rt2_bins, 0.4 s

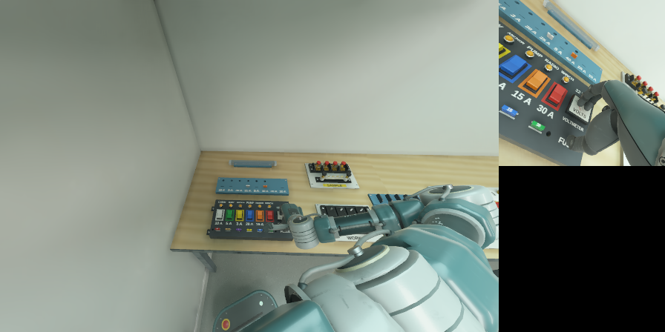R 320 -283 59, 5 -2 -100, 90 -44 5, 52, tips 15 12 125, 23 78 124, 6 79 124, -10 40 66, -21 39 59. Base. Camera 116 -34 732, 60 -27 -75, -41 -91 0

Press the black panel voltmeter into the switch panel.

0 129 127 136 128 128 128 149 128 136 128 128 122 128 129 123 128 128 128 128 128 128 128 128 128 128
